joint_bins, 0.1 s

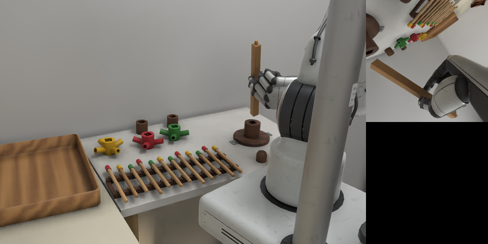R joints 74 31 129 42 117 51, 447 -304 240, 96 -17 23, 23 94 -24, 4, tips 22 49 176, 22 85 178, 10 64 89, -14 60 80, -31 60 73. Torso joints 539. Base. Camera -327 658 617, 70 -59 -40, -64 -77 2

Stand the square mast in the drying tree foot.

128 131 127 128 128 126 0 128 128 128 128 128 128 128 128 128 128 128 128 128 128 128 128 128 128 128
